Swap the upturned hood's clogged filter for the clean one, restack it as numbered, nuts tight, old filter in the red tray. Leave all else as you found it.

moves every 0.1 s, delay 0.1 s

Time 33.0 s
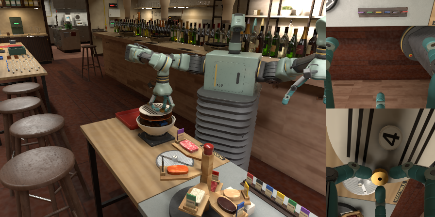C522 R500615523500600500599500517030t500477632i520511633m479512632e461554581 L621570426500600500411500546142t500582647i571459647m429459647e670533472

R500502501500552500500t500499500i496498500m504498500
Rt500500499i498499499m502499499
R501499501500509500500t500503497i494497496m505497496
Rt500508496i490495493m509495493
Ri490495493m510494493
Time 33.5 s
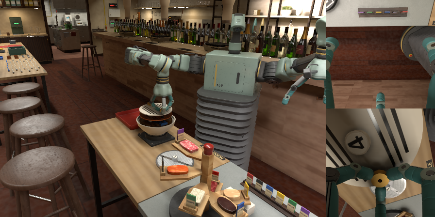C522 R500616522500600500592500461023t500479631i516509632m483510632e461557581 L621570426500600500411500546142t500582647i571459647m429459647e670533472

R500498501500496500500t500508497i490494494m510494494
R501498501500475500500
R501498502500451500500
R501498502500433500500e502488500
R500498502500426500500
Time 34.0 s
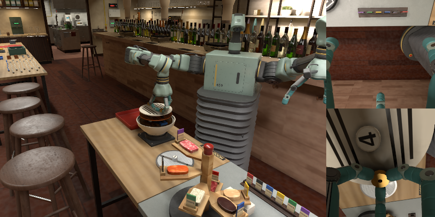C522 R500616523500600500600500494022t500480632i515509632m483509631e461556581 L621570426500600500411500546142t500582647i571459647m429459647e670533472

R500498502500424500500
R500498502500423500500
R500499502499423500500
R500499502499424500500
R500498502500424500500e503490499
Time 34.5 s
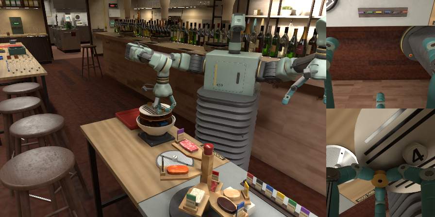C522 R500616523499600500549500587022t500480632i515509632m483509631e462552581 L621570425500600500411500546142t500582647i571459647m429459647e670533472

R500498502500424500500
R499498501501424500500
R499498501500424500500t500508495m511496494
R499499501500424500500
R499499501500423500500e503490499
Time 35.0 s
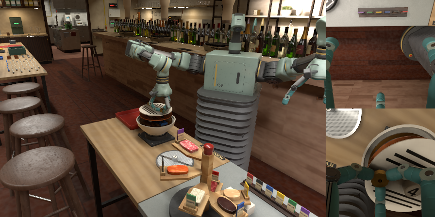C522 R500616523500600500443500582022t500480632i516509632m484509631e462548582 L621570425500600500411500546142t500582647i571459647m429459647e670533472

R499499501500423500500
R499498500500424500500
R500498500500424500500
R500498500500424500500
R500499500500424500500
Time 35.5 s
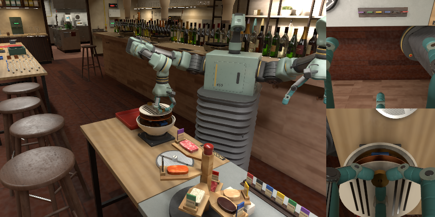C522 R500616523500600500401500484022t500480632i516509632m484509631e464544582 L621570425500600500411500546142t500582647i571459647m429459647e670533472

R500499500500424500500
R501499500500424500500e504492496
R501498500500428500500
R500497501500448500500
R500496501
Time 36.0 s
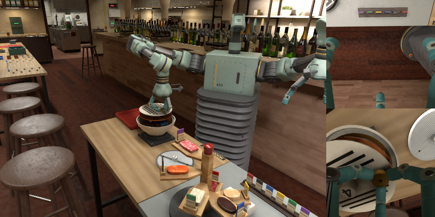C522 R500616522500600500469500405022t500480632i516509632m484509631e465541581 L621570426500600500411500546142t500582647i571459647m429459647e670533472

R500496501500491500500
hold
hold
hold
R501489501
R500481501500502500500
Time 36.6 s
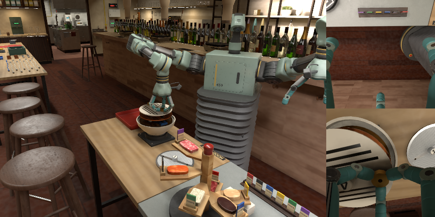C522 R500615522500600500483500401022t500480632i516509632m484510631e465541581 L621570426500600500411500546142t500582647i571459647m429459647e670533472

R494474500500514500500
R486475498500527500500
R472480496500540500500
R460486494500547500500
R448494492500552500500
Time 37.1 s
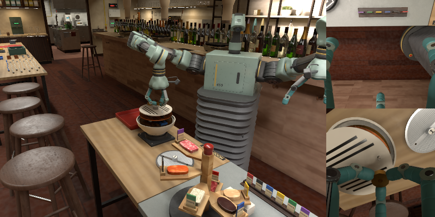C522 R494606521500600500453500412022t500480632i516509632m484510631e466538584 L621570426500600500411500546142t500582647i571459647m429459647e670533472

R442501491500556500500e496508504
R438509491500561500500e496511500
R438513491500565501500
R440519491500568501500
R442524491500569501500
